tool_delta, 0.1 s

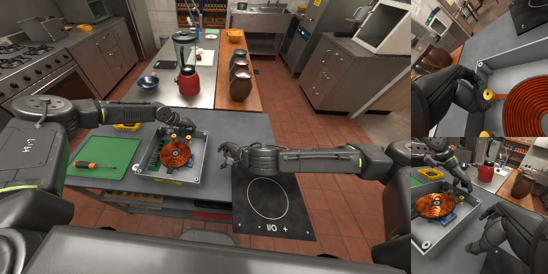R 60 474 269, -43 90 -2, -6 -1 100, 40, tips 12 3 105, 13 75 105, 5 36 62, -8 34 56, -17 33 50. L -91 540 446, -2 100 0, -89 -2 -45, 36, tips 13 -15 104, 20 -64 106, 5 -64 105, -9 -34 56, -18 -33 49. Base. Head 6 52. Camera 627, 0 78 62, 100 0 0

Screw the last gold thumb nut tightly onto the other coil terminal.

R499500500500500500499t500501500i500500500m500500499r500500500l500500500 L502499497501502457501t500500500i500500500m500501500r500500500l500500500 B500500500
